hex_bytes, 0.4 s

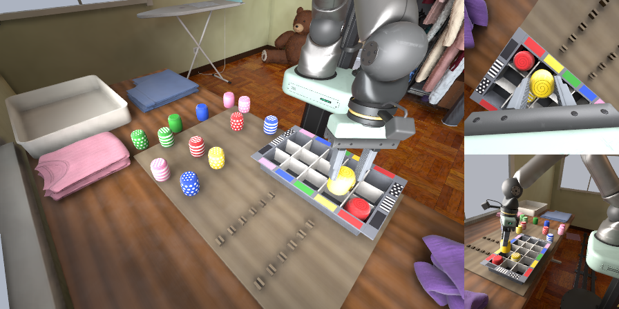R 230 322 282, 0 98 -17, -100 0 3, 41. Camera 450, -1 69 73, 100 1 0

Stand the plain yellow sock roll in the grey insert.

7DB7F48D2800800800B74
